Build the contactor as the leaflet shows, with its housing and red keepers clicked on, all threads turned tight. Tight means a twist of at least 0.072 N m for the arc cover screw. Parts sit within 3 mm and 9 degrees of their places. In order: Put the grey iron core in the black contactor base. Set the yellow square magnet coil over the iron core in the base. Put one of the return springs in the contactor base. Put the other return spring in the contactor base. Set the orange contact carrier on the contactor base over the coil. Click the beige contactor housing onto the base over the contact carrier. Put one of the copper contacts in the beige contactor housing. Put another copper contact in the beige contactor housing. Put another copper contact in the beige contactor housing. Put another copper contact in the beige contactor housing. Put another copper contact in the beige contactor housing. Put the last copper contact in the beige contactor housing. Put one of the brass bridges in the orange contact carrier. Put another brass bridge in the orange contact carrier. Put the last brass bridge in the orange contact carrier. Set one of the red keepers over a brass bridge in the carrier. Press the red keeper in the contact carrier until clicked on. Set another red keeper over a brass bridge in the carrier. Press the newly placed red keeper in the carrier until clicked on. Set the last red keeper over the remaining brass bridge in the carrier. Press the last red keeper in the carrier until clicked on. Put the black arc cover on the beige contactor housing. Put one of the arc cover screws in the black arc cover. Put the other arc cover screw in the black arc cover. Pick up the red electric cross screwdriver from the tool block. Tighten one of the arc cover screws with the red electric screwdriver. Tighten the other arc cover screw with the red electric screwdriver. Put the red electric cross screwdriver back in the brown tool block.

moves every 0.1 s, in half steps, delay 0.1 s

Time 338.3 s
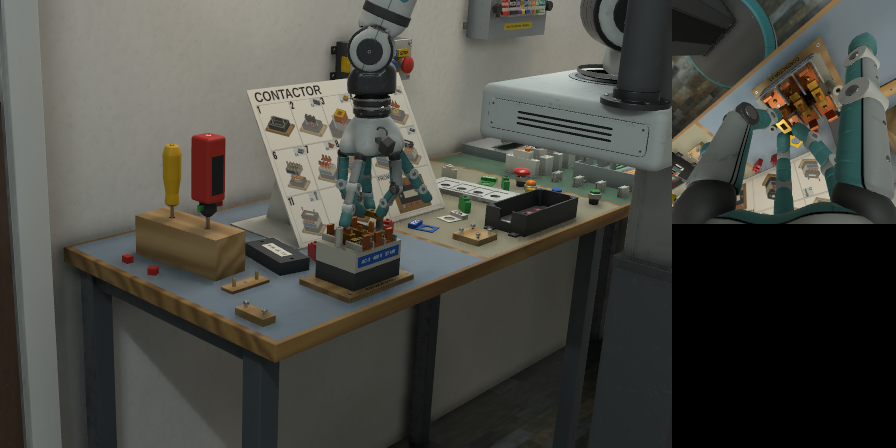C518 R519608606506600496428507569020t500483646i600467640m511514647r488515646l400468640e560453607

hold
hold
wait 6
R504500502
hold
R504498502
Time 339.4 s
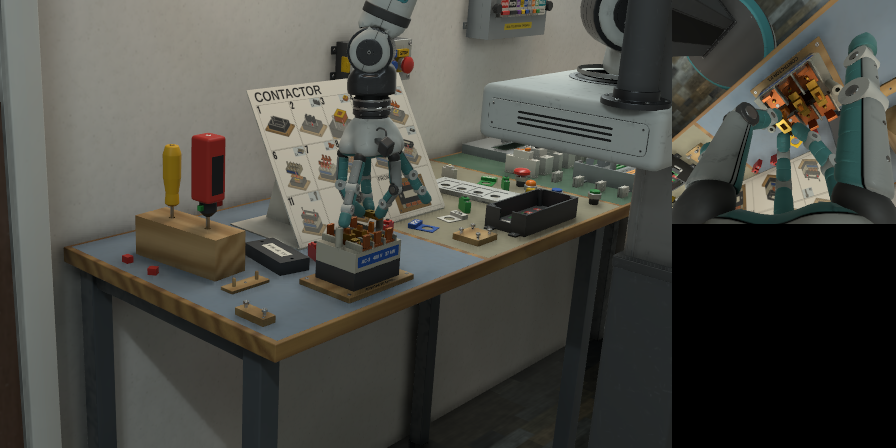C518 R519608607505600496428507569020t500483646i600467640m511514647r488515646l400468640e560453607

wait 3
R504500500t500508496m493495496
R504504500
R504508502
R502512502
R502514500m495494496r505494497
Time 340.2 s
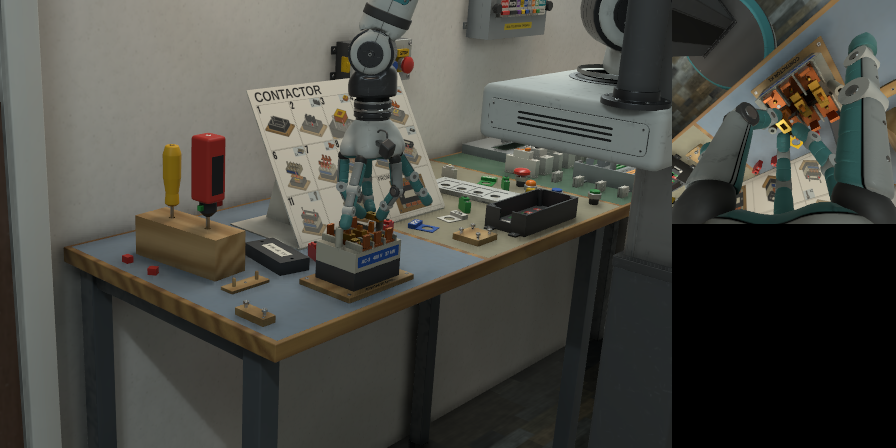C518 R520609607505600496428507569020t500483646i600467640m511514647r488515646l400468640e559454608

R502518500
R502520500
hold
R502502500
hold
